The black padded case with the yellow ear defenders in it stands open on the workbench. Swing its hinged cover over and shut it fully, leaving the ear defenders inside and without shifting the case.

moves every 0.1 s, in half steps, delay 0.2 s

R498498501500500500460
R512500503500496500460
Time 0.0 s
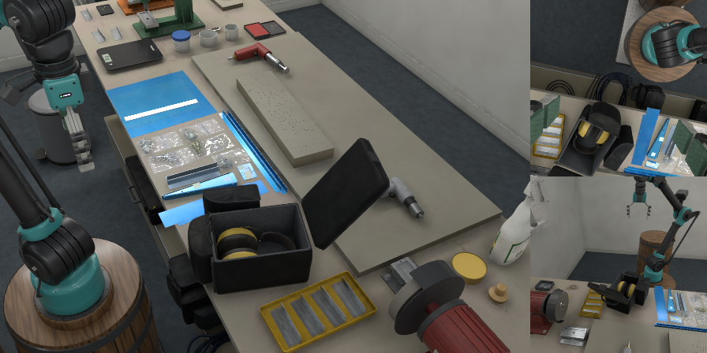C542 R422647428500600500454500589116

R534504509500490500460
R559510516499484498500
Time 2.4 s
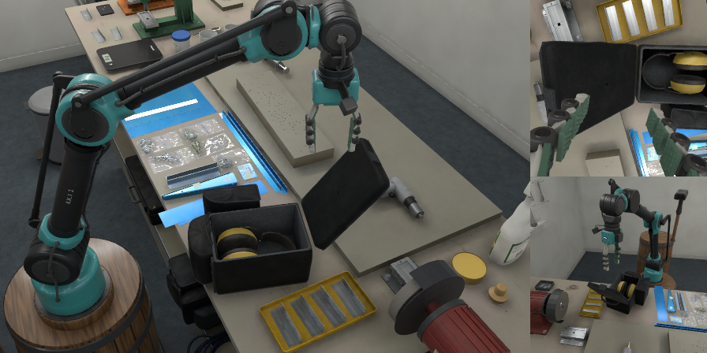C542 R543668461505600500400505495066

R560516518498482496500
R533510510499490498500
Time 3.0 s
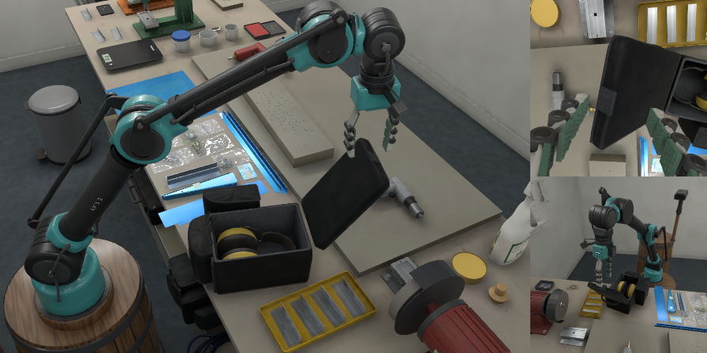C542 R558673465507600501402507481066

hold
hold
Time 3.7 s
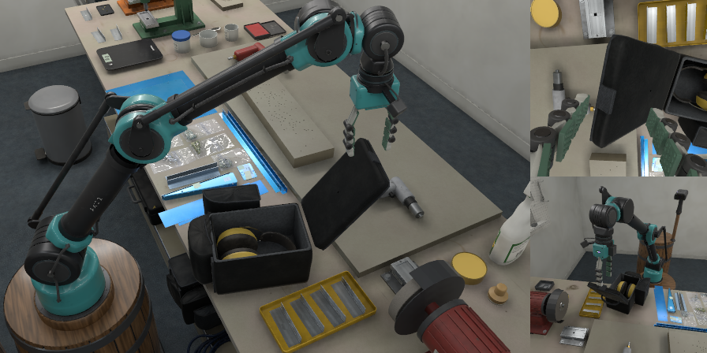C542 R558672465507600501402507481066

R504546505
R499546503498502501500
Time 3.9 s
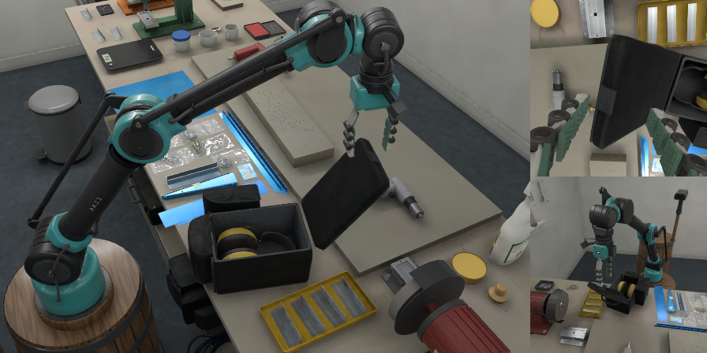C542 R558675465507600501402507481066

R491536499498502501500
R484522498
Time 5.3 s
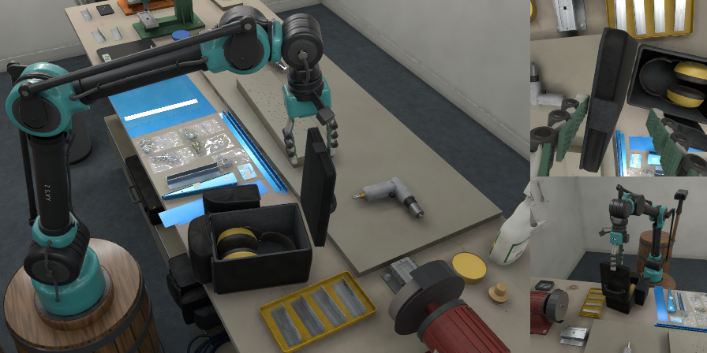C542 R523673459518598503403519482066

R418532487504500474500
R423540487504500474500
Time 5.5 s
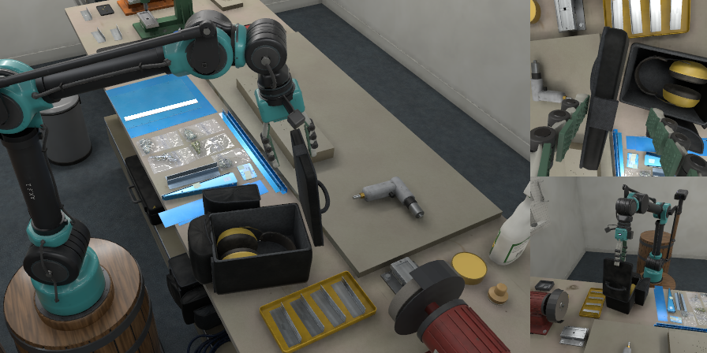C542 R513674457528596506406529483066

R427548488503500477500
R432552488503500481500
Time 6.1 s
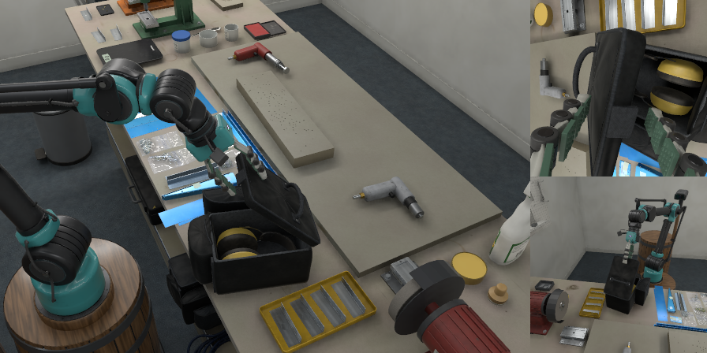C542 R490691453551585510416552484063

R467560494502500488500
R474556496502500488500
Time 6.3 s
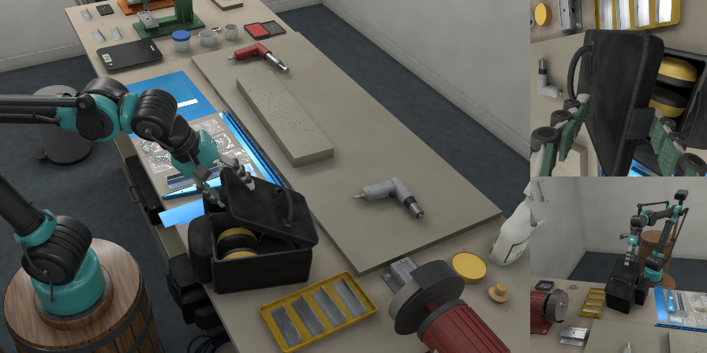C542 R485699452556582511419557485063

R480550498501500491500
R484542498500500496500
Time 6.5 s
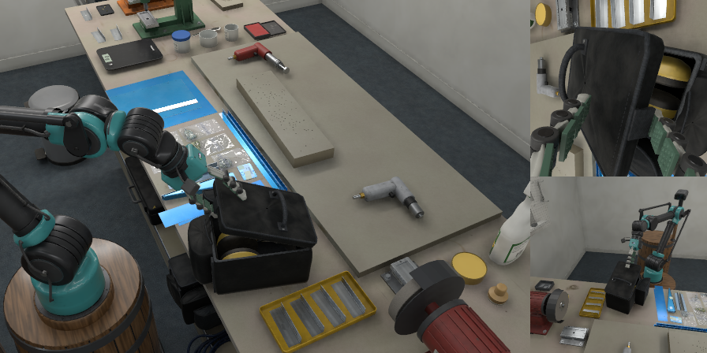C542 R481706451560579511422561485063

R486532497501500497500
R483522496
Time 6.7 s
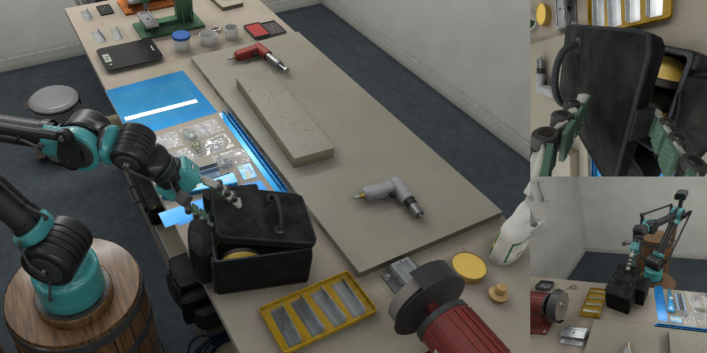C542 R479711451563577512424564486063

R479510496
R474502496
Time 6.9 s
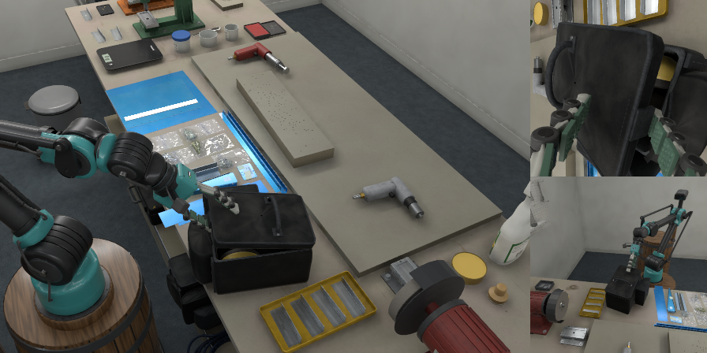C542 R478715451564576512425565486063

R474500496
R477498497
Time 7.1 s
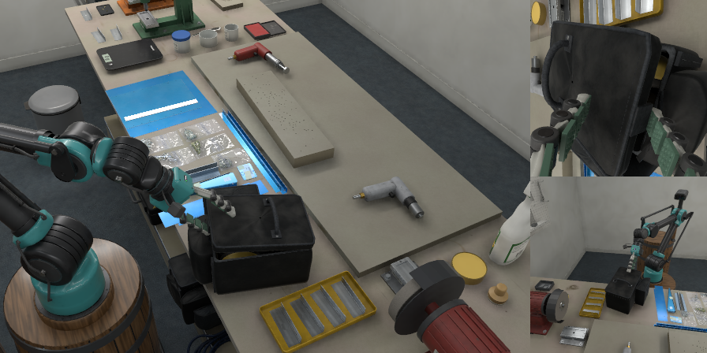C542 R475716450564576512425565486063

R486498497
hold
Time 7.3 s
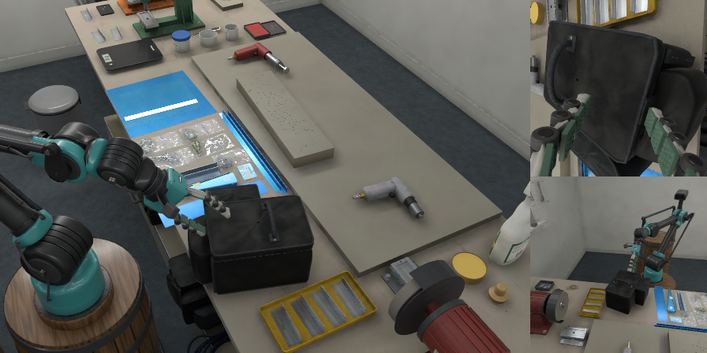C542 R473716450564576512425565486063

hold
hold
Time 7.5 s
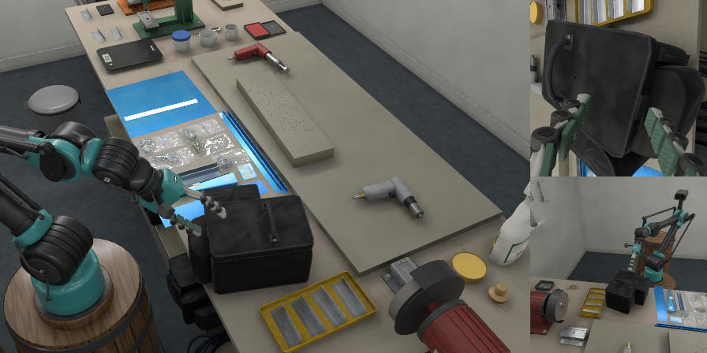C542 R472716449564576512425565486063

hold
hold
hold
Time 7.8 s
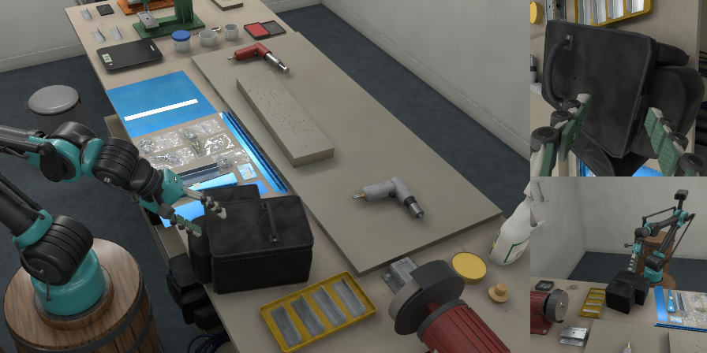C542 R472716449563576512425565486063

R501500497
hold
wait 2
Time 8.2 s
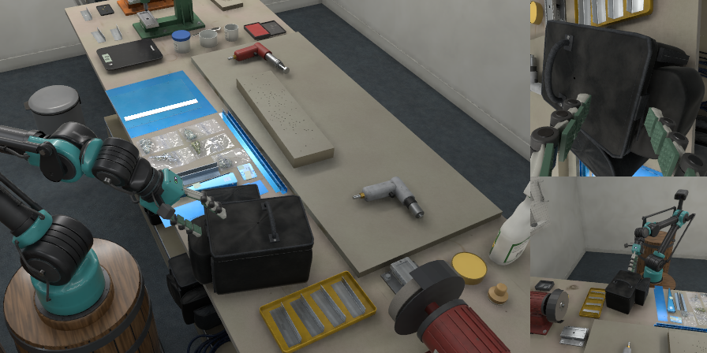C542 R472716449563576512425565486063

R496480500498500505500
R493458499498500512540
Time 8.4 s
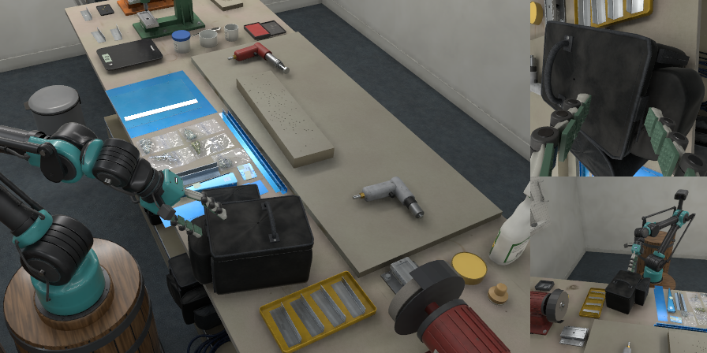C542 R472716449563576512425565486063

R493434499497500519540
R496418500496500526540
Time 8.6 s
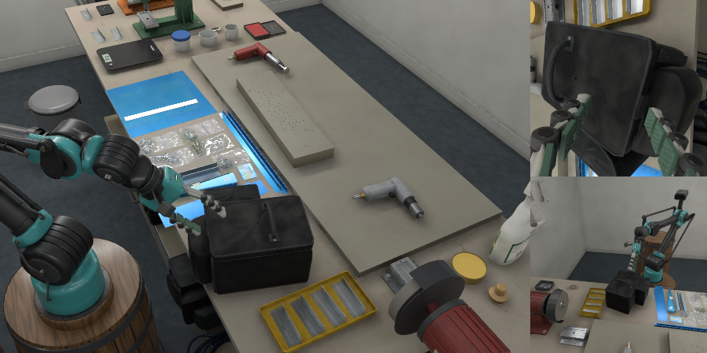C542 R471712449560579511422561485063

R498408501495500528540
R502410499496500526540
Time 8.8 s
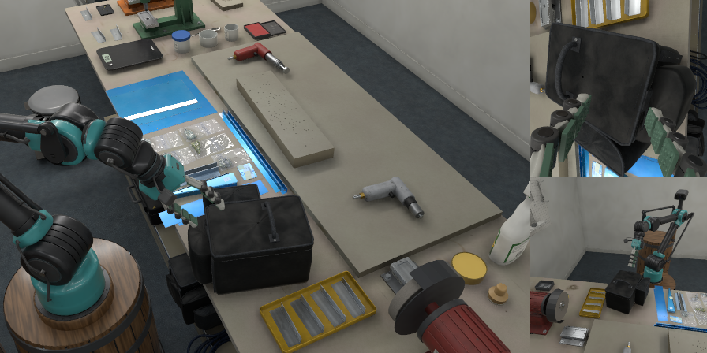C542 R471703449552585510417553484066

R503430501496500521540
R503452501497500514500
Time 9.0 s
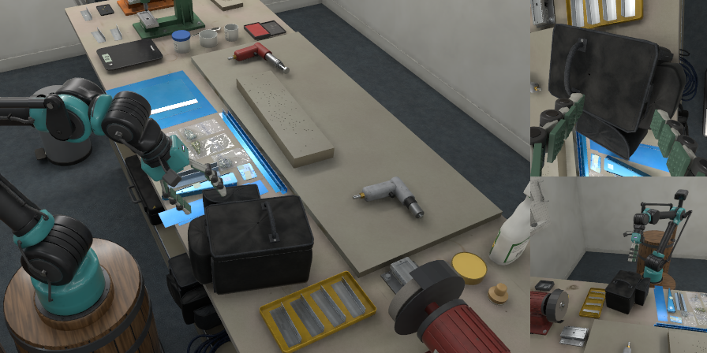C542 R471693449543590508412544483089

R501474502499500507500
hold
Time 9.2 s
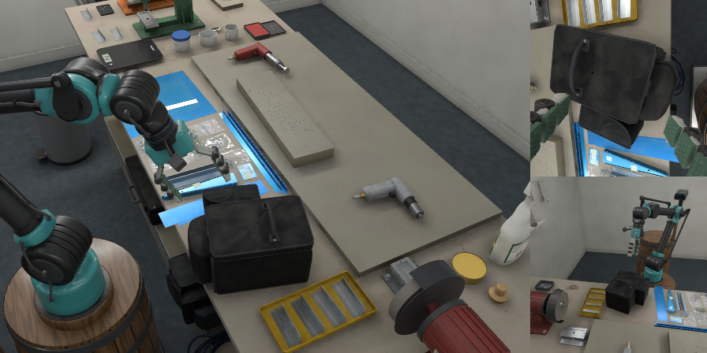C542 R471687449538592507409538483103

hold
hold
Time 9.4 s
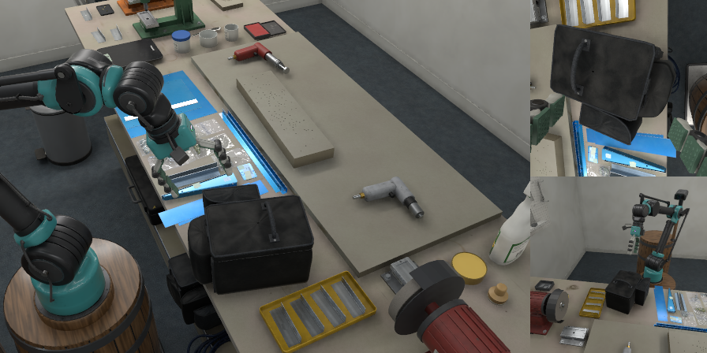C542 R471686449537593506409537483116

hold
hold
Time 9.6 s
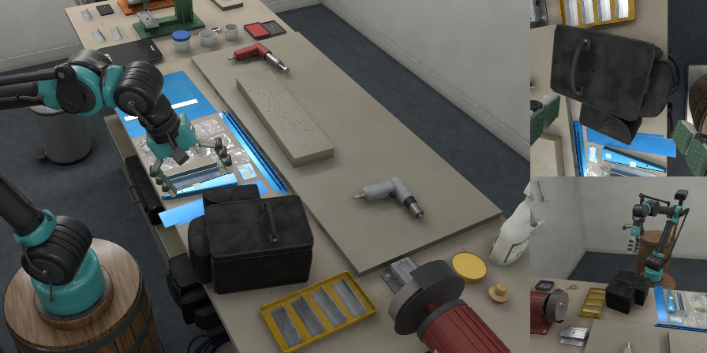C542 R471686449537593507409537483116

hold
hold
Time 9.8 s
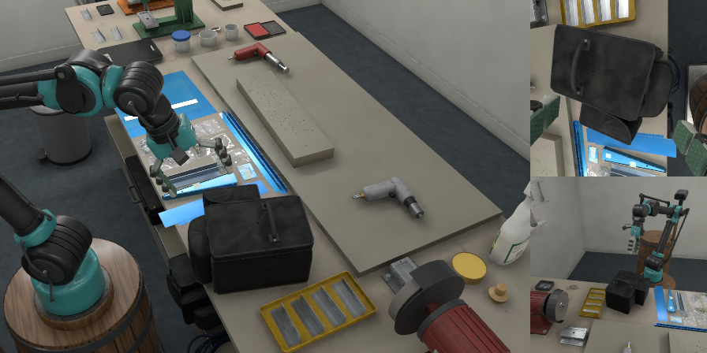C542 R471686449537593507409537483116

hold
hold
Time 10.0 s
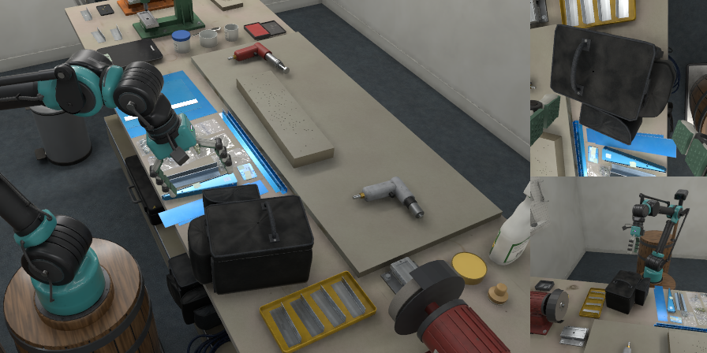C542 R471686449537593507409537483116

hold
hold
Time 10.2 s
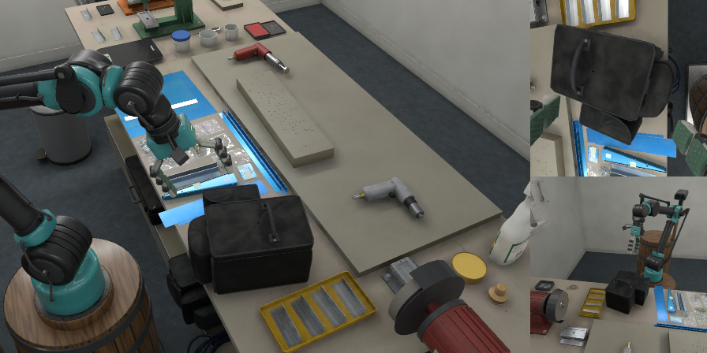C542 R471687449537593507409537483116

done
